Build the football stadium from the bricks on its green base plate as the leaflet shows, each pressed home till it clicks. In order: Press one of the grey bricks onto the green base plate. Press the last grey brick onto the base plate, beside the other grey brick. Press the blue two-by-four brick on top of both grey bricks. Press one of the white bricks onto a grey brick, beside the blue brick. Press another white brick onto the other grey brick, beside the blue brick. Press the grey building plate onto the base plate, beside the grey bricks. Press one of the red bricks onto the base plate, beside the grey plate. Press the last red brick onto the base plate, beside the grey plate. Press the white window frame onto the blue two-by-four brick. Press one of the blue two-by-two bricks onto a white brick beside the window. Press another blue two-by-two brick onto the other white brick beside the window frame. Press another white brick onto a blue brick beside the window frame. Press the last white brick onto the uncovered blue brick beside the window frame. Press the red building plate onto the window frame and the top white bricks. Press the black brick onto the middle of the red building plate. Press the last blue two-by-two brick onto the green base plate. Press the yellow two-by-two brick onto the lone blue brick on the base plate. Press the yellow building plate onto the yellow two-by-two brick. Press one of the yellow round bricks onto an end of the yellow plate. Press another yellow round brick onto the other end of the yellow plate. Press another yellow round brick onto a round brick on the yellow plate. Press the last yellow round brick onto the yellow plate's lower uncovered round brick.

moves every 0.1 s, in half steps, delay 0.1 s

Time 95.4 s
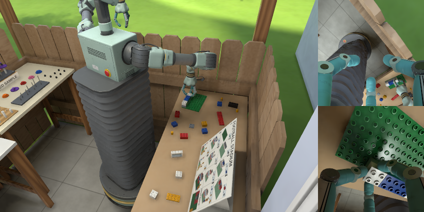C539 R549741576499600494456495410026t500484643i523508646m478508645e563646520 L435632641500600500548500588044t500532645i525486645m475486645e372602652

Rt500490502i506506501m493506501
Rt500483503i510509501m489509501
R499496498t500484503i508508501m492508501 Li504498501m496498501
R500478500t500489502
R500454500m498503500
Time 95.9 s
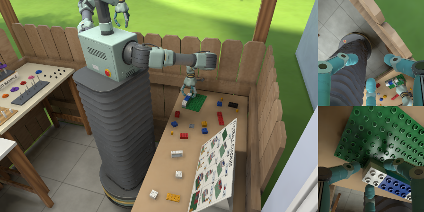C539 R548741575499600495456495410052t500468645i531516646m469516646e563646520 L435631641500600500548500588052t500534646i529483646m471483646e372601651

R499432498t500497500
R497418493500502500500t500498500i500501500
R493394486500506500500
R490372480502512499500
R488356475502516499500
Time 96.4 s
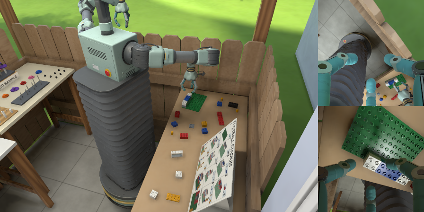C539 R548727575499600495455495411060t500462646i533519647m467519646e566638516 L435631641500600500548500588053t500534646i530483646m470483646e372601651

R486352471502518499500
R487352468500518500500
R487352468500518500500
R487352468500518500500e497414461
R485350469502518499500
